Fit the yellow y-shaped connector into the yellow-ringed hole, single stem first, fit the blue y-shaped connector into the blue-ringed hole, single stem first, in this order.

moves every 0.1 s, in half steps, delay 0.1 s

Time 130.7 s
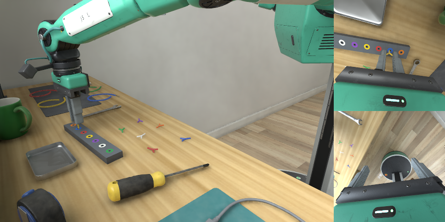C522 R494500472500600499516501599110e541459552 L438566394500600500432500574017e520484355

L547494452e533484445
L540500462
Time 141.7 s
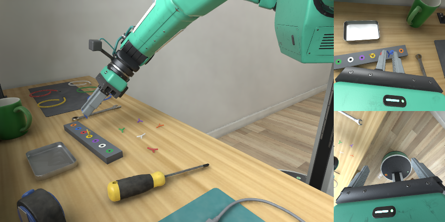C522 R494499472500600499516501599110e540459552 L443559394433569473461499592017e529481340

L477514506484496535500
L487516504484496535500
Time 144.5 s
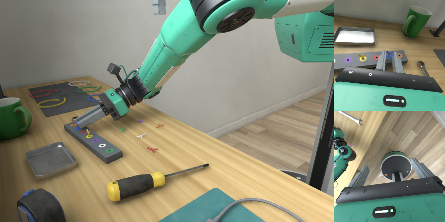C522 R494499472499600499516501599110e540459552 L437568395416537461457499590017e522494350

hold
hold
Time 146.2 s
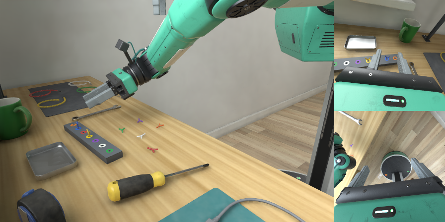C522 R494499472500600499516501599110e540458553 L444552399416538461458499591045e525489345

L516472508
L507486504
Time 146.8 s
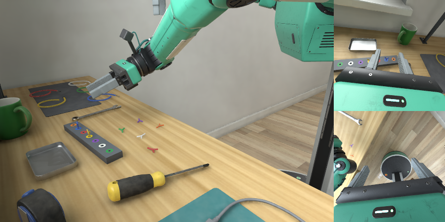C522 R494500472500600499516501599110e540459553 L446548400416537460457499590045e525485344

hold
hold
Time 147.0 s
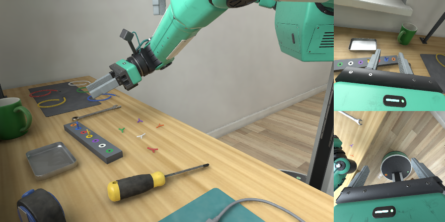C522 R494500472500600499516501599110e540459553 L447548400416537460457499590045e525485344

hold
hold
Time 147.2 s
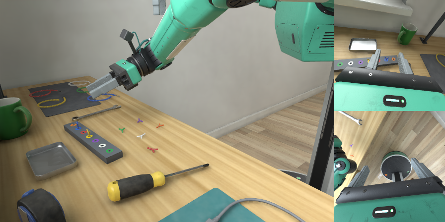C522 R494500472500600499516501599110e540459553 L447548400416537460457499590045e525485344

done
